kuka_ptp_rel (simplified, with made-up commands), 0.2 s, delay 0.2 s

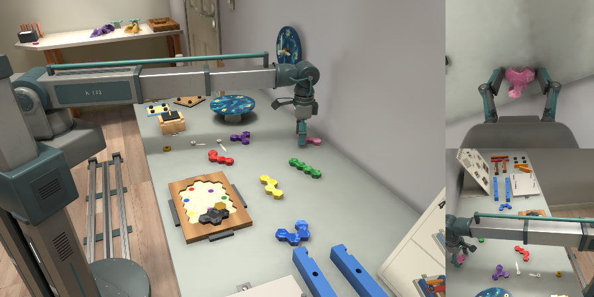R joints 54 89 186 186 0 -89 12, 541 -670 936, 0 0 -100, 91 41 0, 69. Torso joints 687. Base. Camera -442 -978 1497, 72 47 -51, 52 -85 -5

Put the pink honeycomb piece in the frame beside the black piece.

GRIP(25.4)
